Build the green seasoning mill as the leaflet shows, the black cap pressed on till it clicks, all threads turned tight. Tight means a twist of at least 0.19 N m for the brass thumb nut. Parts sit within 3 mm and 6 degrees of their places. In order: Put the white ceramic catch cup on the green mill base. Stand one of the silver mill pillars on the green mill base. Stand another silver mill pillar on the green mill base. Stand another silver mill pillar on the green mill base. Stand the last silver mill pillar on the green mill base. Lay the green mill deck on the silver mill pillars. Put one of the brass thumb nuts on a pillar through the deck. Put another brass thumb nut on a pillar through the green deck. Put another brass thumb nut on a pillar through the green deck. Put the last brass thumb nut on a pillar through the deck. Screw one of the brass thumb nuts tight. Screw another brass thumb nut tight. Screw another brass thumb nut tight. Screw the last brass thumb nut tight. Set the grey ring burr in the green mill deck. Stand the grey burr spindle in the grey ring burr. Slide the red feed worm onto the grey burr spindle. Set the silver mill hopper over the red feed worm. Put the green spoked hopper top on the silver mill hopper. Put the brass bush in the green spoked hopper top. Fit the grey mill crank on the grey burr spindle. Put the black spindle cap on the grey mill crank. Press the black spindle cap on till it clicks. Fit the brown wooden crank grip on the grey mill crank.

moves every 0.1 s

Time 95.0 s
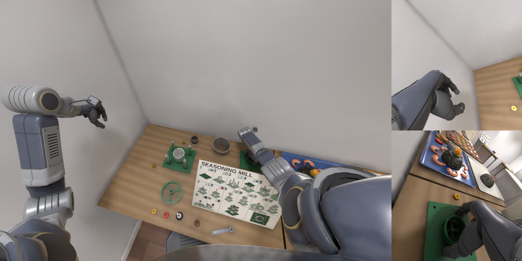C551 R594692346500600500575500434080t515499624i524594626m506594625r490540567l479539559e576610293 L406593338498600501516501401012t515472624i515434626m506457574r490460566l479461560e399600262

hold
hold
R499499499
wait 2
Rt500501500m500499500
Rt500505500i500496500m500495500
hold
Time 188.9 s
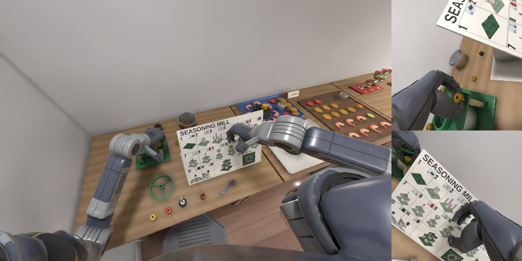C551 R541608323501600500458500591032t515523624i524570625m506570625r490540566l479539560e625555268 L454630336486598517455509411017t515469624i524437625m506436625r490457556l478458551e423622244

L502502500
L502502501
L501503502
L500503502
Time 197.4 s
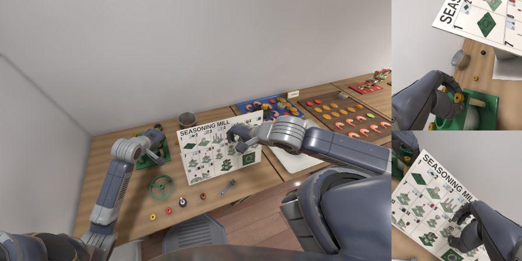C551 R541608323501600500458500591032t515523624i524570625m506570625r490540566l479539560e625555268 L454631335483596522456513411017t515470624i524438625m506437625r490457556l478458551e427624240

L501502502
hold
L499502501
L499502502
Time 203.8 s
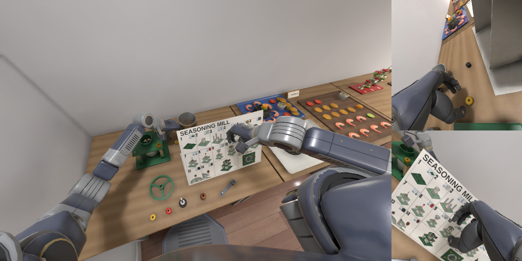C551 R541608322501600500458500591032t515523624i524570625m506570625r490540566l479539560e625555267 L469647359499600503422501438037t515480624i524428625m506427625r490459565l479460559e416606275

L502515503498501499500
hold
L500500499
hold
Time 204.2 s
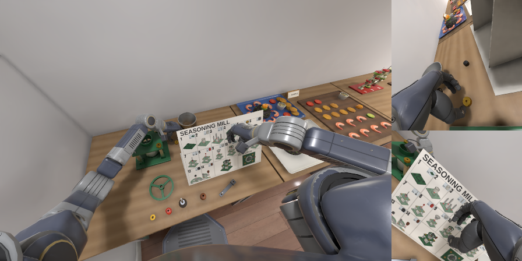C551 R541608322501600500458500591032t515523624i524570625m506570625r490540566l479539560e625555267 L470652361500600500421500439037t515480624i524428625m506427625r490459565l479460559e418606276

hold
L499503499
L499507498
L500512498500501500500
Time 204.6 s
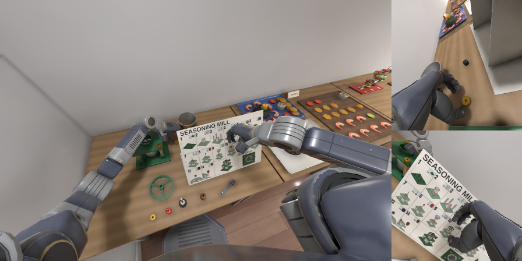C551 R541608322501600500458500591032t515523624i524570625m506570625r490540566l479539560e625555267 L470653361500600500421500439037t515480624i524428625m506427625r490459565l479460559e418606276

L500515498
L500516498
L499515498501500500500
L499510499
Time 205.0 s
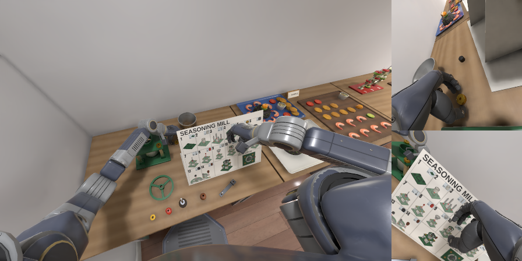C551 R541608322501600500458500591032t515523624i524570625m506570625r490540566l479539560e625555267 L470661360500600500420500440037t515480624i524428625m506427625r490459565l479460559e420608275

L500505499
hold
hold
hold
Lt500496500i500504500m500505500
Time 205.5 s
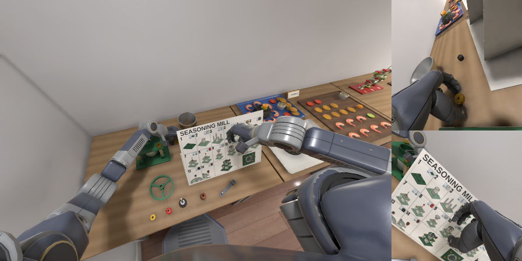C551 R541608322501600500458500591032t515523624i524570625m506570625r490540566l479539560e625555267 L470662360500600500420500440037t515480624i524428625m506427625r490459565l479460559e420608274

hold
Lm500505500
Lt500497500i500504500m500505500
Lm500505500
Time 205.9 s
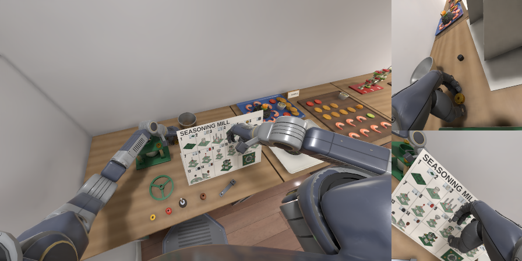C551 R541608322501600500458500591032t515523624i524570625m506570625r490540566l479539560e625555267 L470662360500600500420500440027t515475624i524433625m506434625r490459565l479460559e420608274

Lt500497500i500503500m500505500
Lt500497500i500504500m500505500
Lt500497500m500505500
Lt500497501i500504501m500505500
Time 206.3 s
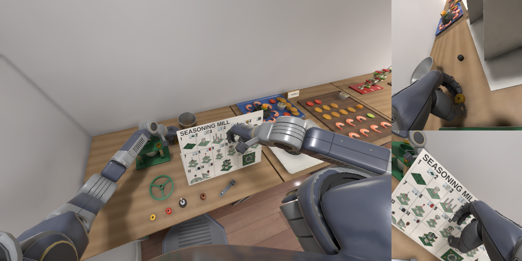C551 R541608322501600500458500591032t515523624i524570625m506570625r490540566l479539560e625555267 L470662360500600500420500440021t516473624i524437625m506439626r490459565l479460559e420608275

L499500499t499501500i500504500m500500499
Li500505500m500499499
Lt500497499i500501499m500502499
Lt501490498i499503499m500505499
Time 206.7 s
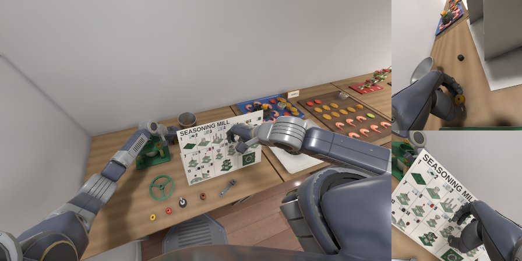C551 R541608322501600500458500591032t515523624i524570625m506570625r490540566l479539560e625555267 L470662360500600500420500440020t515474624i524439625m506439625r490459565l479460559e420608275

Lt502484497i499505498m500508498r500500497l500500497
Lt502482496i498507498m500508497
Lr500500497
L500498499t501484496r500500497l501499498
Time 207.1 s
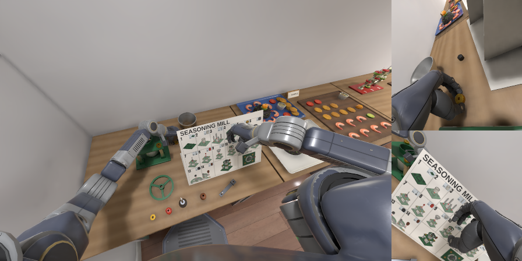C551 R541608322501600500458500591032t515523624i524570625m506570625r490540566l479539560e625555267 L470662360500600500420500440018t515472624i524439625m507440625r490459562l479460556e420608275

L500494499l501499498
L499486499500498500500r500500497l501499498
L498476498500495500500r500499497l500500498
L497467497500490500500e490497498
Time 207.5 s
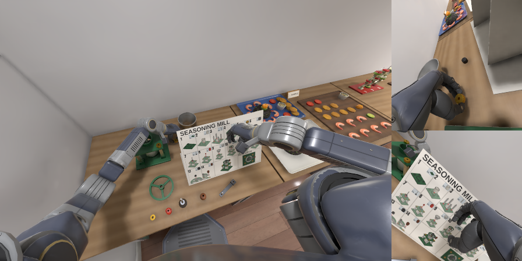C552 R541608322501600500458500591032t515523624i524570625m506570625r490540566l479539560e625555267 L470655360500600500423500436018t515472625i523439625m507440625r490459559l479459554e419608274

L496459496500485500500m499509497r500499497l500500498
L495453495500481500500
L494450495500479500500
L493451495500477500500m500509496r499499499l500499499
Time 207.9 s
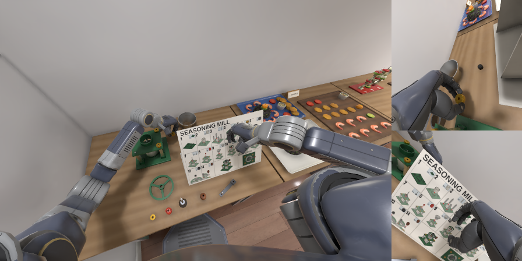C551 R541608322501600500458500591032t515523624i524570625m506570625r490540566l479539560e625554267 L467634358500600501445500416017t515472625i523439625m506440626r490458557l479459552e415607273

L493453494500477500500
L490460491500477500500
L483469486500478500500e495496501
L475480480499478500500e493501492
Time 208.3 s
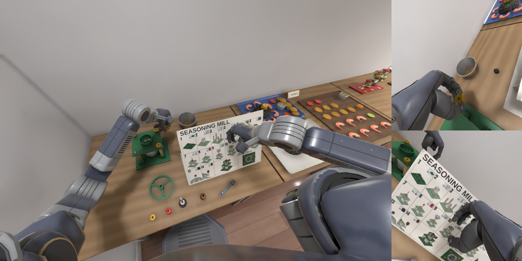C551 R541608322501600500458500591032t515523624i524570625m506570625r490540566l479539560e625555267 L461619354500600501477501403018t515472625i523439625m507440626r490458556l478458551e414605274

L468490475499477500500e494508483
L463496471500477500500
L461499469500477500500
L460501469499477500500
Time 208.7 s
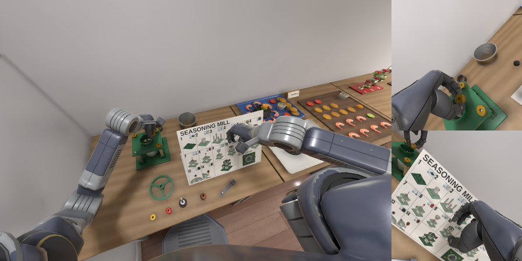C551 R541608322501600500458500591032t515523624i524570625m506570625r490540566l479539560e625555267 L446617342500600501512501401018t515472625i523439625m507440626r490458556l478458551e413611264

L461502470499478500500
L463506472499478501500e503512474
L467513474499478501500e507513473
L474518479499481500500
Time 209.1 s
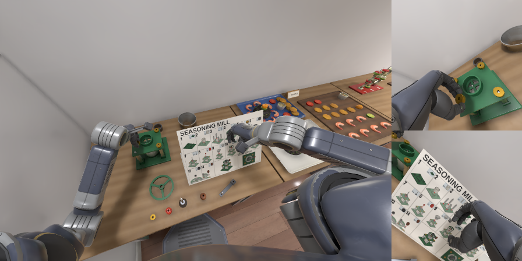C551 R541608323501600500458500591032t515523624i524570625m506570625r490540566l479539560e625555267 L431620330500600501544501410018t515472625i523439625m507440626r490458556l478458551e415617252

L482522485499485500500
L489520490499490500500
L495514495
L498508498500499501500
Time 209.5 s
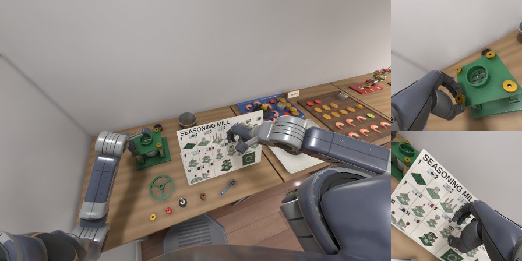C551 R541608323501600500458500591032t515523624i524570625m506570625r490540566l479539560e625555268 L427628327500600500555500416018t515472625i523439625m507440626r490458556l478458551e421621244

Li500506498m499510495
hold
hold
hold
L499500499
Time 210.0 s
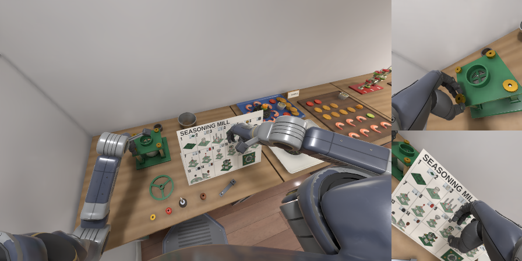C551 R541608323501600500458500591032t515523624i524570625m506570625r490540566l479539560e625555267 L426628327499600500555500416017t516472625i525439625m506440625r490458556l478458551e422622243

L499502499
L499503499500501500500
L499504499500506500500
L500504499500510500500
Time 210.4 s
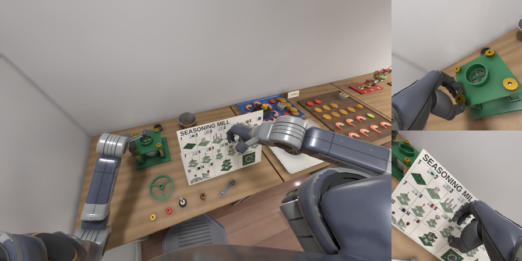C551 R541608323501600500458500591032t515523624i524570625m506570625r490540566l479539560e625555267 L426630327499600500552500414017t516472625i525439625m506440625r490458556l478458551e423622241

L500503499500513500500
L500503499501515500500
L500502499501512499500e499500492
L500501499500508499500
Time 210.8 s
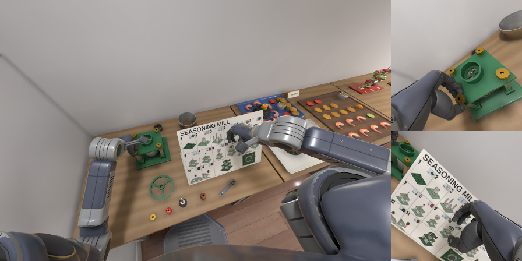C551 R541608323501600500458500591032t515523624i524570625m506570625r490540566l479539560e625555268 L426631327499600500534501406017t516472625i525439625m506441625r490458556l478458551e424623238

L500500499500505500500
hold
hold
hold
hold
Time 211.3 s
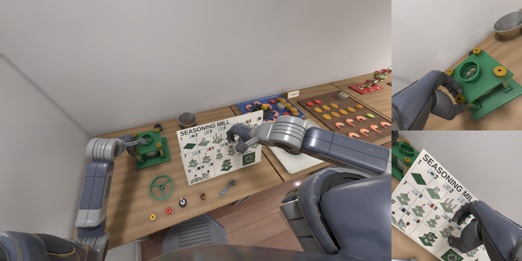C551 R541608323501600500458500591032t515523624i524570625m506570625r490540566l479539560e625555268 L426631327499600500530501405017t516472625i525439625m506441625r490458556l478458551e424623237

hold
L501500499
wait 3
Ri500501500m500501500 Lt500492498i499503499m500505498
Lt500499500i500501500m500501500
Lt500502500i500498500m500498500
R499499499 Lt500503500i500497500m500497500
R496496501 L500499499t500503500i500496500m500496500
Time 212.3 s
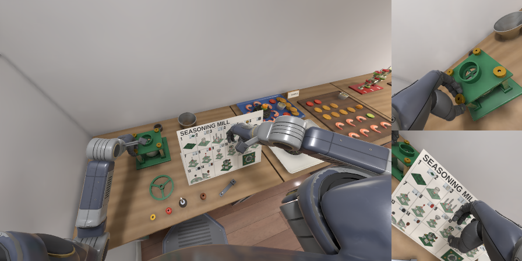C551 R541608323501600500458500591032t515523624i524571625m506571625r490540566l479539560e625555268 L427631327499600500530500405023t516475625i524437625m506438625r490458556l478458551e424623237

R491492503500498500500 L500496499t500506500i500492500m500490500r500501502l500501501
R483485505500497500500 L499491499500502500500t499503500m500491500r500501504l500502504
R475478508500496500500 L499488499500504500500t499501500i499495500m500494500l500501503
R469473512500495500500 L499488499500509500500r500501507l501502503
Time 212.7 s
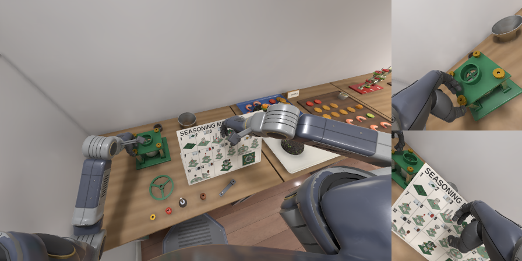C551 R532601326501600500453500588033t515523624i524571625m506571625r490540566l479539560e621551279 L427628327499600500526500403034t515478625i524430625m506429626r490459560l478460555e421622239

R465470513500495500500e479479546 L499490498500514500500l501501504
R464468513500494500500e474476543 L499493498500516499500r500501505l501501504
R463469512500494500500 L500497498500516499500l500499503
R462475513501494500500 L500499498500513500500l500500502
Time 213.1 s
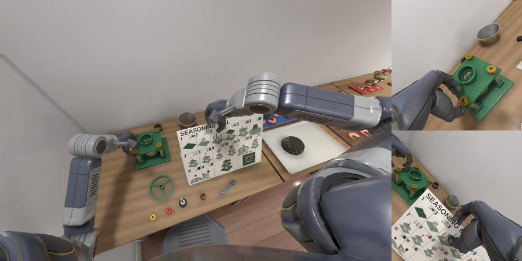C551 R516587332501600500446501584033t515523624i524571625m506571625r490540566l479539560e611542298 L427625327500600500502500400034t515478625i524430625m506429626r490460566l478461559e417620239

R461481514501494500500e468496537 L500499499500508500500
R460488516500495501500e465507536 L500499499500504500500
R458495517500495501500 Ll501500500
R455499517500494500500
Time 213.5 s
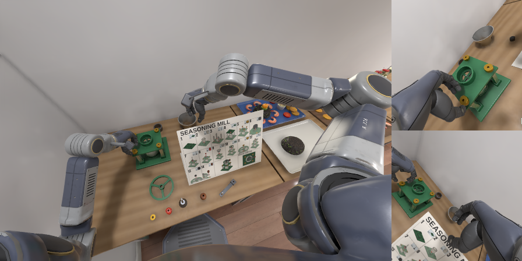C551 R498583339500600500439501579033t515523624i524571625m506571625r490540566l479539560e595542313 L427625326500600500497500400034t515478625i524430625m506429626r490460566l479461560e415619239

R454499517501494500500
R455501517501494501500
R457505516500494501500e462502517
R460512515501494500500
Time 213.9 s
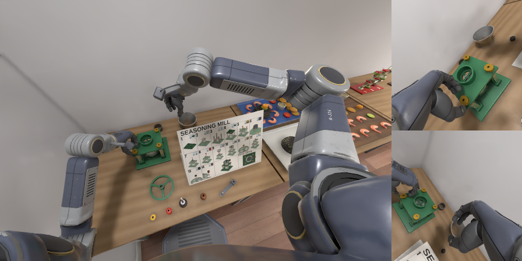C551 R478585347501600499432501573033t515523624i524571625m506571625r490540566l479539560e577542322 L427625326500600500497500400034t515478625i524430625m506429626r490460566l479461559e416619239

R464520514501495500500
R469530512501495501500
R472537511501494501500
R474540511500494501500e478521504 L501500499
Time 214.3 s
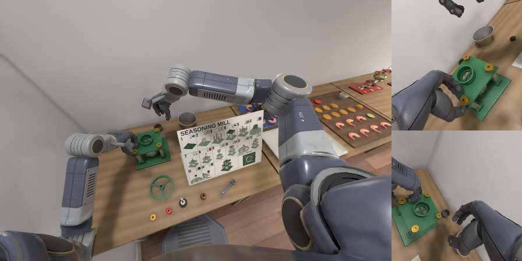C551 R464599352501600500426501567033t515523624i524571625m506571625r490540566l479539560e563550326 L427625326500600500497500400034t515478625i524430625m506429626r490460566l479461559e416619238

R475541511500494501500
R474541510501494501500
R474540510501494501500
R477536509501495501500
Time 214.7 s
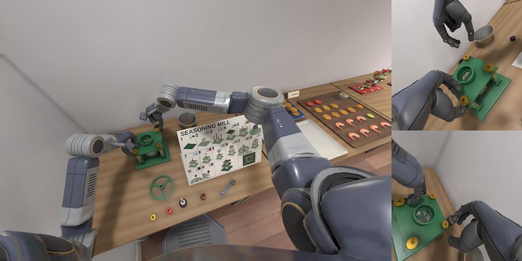C551 R452616357500600500420500560033t515523624i524571625m506571625r490540566l479539560e552560327 L427625326500600500497500400034t515478625i524430625m506429626r490460566l479461559e416619238

R482531508501496500500e477515498
R488522505501497500500
R493512503
R498506501
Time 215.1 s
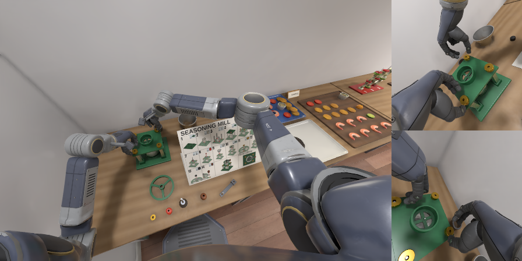C552 R446625359501600500418500557033t515523624i524571625m506571625r490540566l479539560e544565326 L427625326500600500497500400034t515478625i524430625m506429626r490460566l479461559e416619238

R501501500500500501500
R501499499
hold
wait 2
R502499499 L501499499
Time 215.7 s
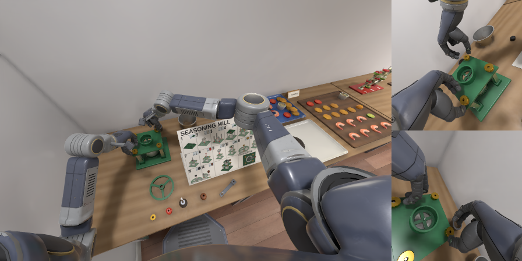C551 R446625359500600500418500557033t515523624i524571625m506571625r490540566l479539560e544565326 L427625326500600500497500400034t515478625i524430625m506429626r490460566l479461559e416619238

R504499498
L502499499
R502499499
hold
hold
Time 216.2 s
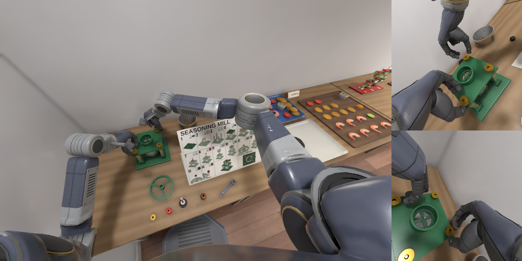C551 R447625359500600500418500557033t515523624i524571625m506571625r490540566l479539560e545565326 L427625326500600500497500400034t515478625i524430625m506429626r490460566l479461559e416619239

R501502499 L501502499
R500506499 L501506499
R500510499 L501510499
R501512499 L501512499
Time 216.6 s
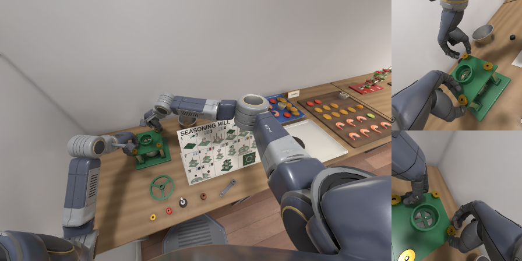C551 R446627359500600500418500557033t515523624i524571625m506571625r490540566l479539560e544567325 L427627326500600500497500400034t515478625i524430625m506429626r490460566l479461559e418620237

R501510500 L501509499
R501506499 L501506499
R501503498
hold
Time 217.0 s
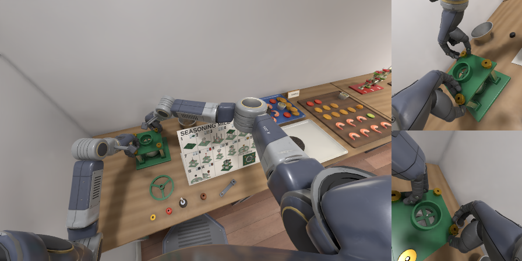C551 R446631359500600500418500557033t515523624i524571625m506571625r490540566l479539560e544569325 L427631326500600500497500400034t515478625i524430625m506429626r490460566l479461559e421622236

R501499499
hold
Rt500503500i500496500m500496500 Lt500494500i500504500m500505500
Rt500504500m500495500 L501500499t500493500i500505500m500506500
Rt500504500i500496500m500495500 Lt500493500i500505500m500506500
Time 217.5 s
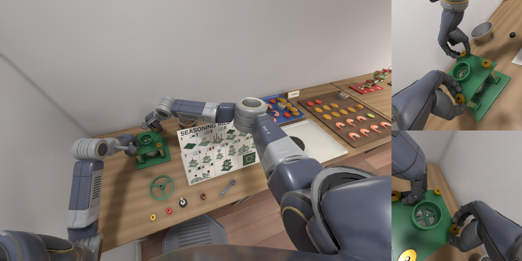C551 R446631359500600500418500557026t515526624i524568625m506567625r490540566l479539560e544569325 L427631326500600500497500400025t515473625i524433625m506434626r490460566l479461559e421622236

R501500499499500500500t500504500i500496500m500495500 L501500499500501499500t500494500i500505500m500506500
Ri500496500m500495500 Lt500499499i500505500m500506500
Rt500499500i500496500m500495500 Li500505500m500506500
R500499500500502500500i500495500m500497500 L500500500500501500500m500500499
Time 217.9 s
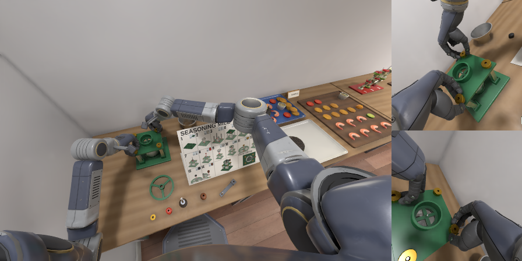C551 R446631359500600499418501557021t515527624i524564625m506563626r490540566l479539560e544569325 L427631327501600500496500400020t515473625i524438626m506438626r490460566l479461559e421622236

R501499500500509500500i500495500m500500499 L500500499500508500500t501490498i500502499m500503498
R501500499501517500500i500495500 L501499498500517500500t501483496i499503498m500505497r500500497l500500498
R501500498501530500500t500503499i499499499m500498499e486509496 L501499499500530501500t501482496i499505498m499506498l501500497e475487504
R501500499500542500500t501509498i499498499m500494499r500500498l500501498e475516492 L501500499500542500500t500486497i499505499
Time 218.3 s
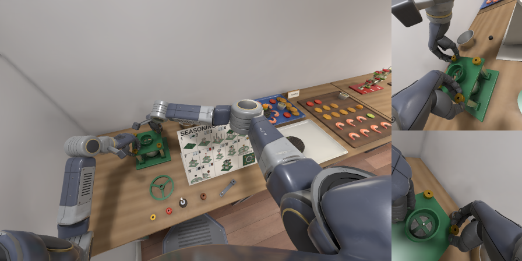C551 R446631359500600499442500582020t515527624i524560625m506563625r490540566l479539560e541570324 L427631327500600499462499407018t516470624i524437625m506438625r490460563l479461557e415619236

R501500500500549500500t501513497i499496498m500492498r500500497l501500497 L500499499500549500500r500500497l501499497
R501500500500552499500t501514497i499494498m500491497 L501499499501552499500t499486496i499507498m500507497
R502499499500552499500t501515496i499494498r500500497l501501497 L501500500501552499500t499484495i499508497m500508497r500500497l500500498
R502499499500550500500r500500497l501500497e445492479 L501499500501550500500m500509497r500499497l500500498
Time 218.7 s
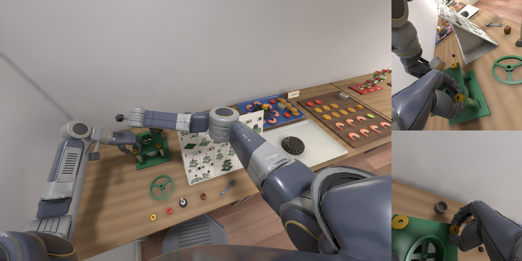C551 R447631360500600499515501599017t515528624i524559625m507562626r490540562l479540556e523573319 L427631326500600500408500460017t516470625i524438625m506438625r490460561l479460555e401608246

R502499498500537500500m499491496 L502499500500536500500l500500498
R501499498500517500500r500500497l500500498 L503499499500516500500r500499497l500499498
Rt501511498i499496499m499492497l500500498 Lt499486496i499507498m500507497l500499498
R502499498t501509498i499497499m500493497r500501497l500500498 Lt498487496i499506498r500499498
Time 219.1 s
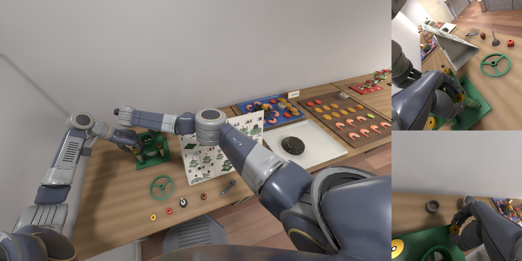C552 R447631359500600499539501592017t515528624i524559625m506562625r490540559l479540554e513570313 L428631326500600500402500482017t516470625i524438625m506438626r490459558l478459552e397603253

Rl500501498 Lt498488496m500506497l500499499
Rt501506498i499497499m500495498 Lt499492498i499504499m500504498
R501499498t500502500i500499500m500498500r500500501l500500501 Lt500497500i500501500m500501500
R502499498501499500500t500499500i500501500m500501500 Lt501500500i500499500m500499500r500501501l500501501
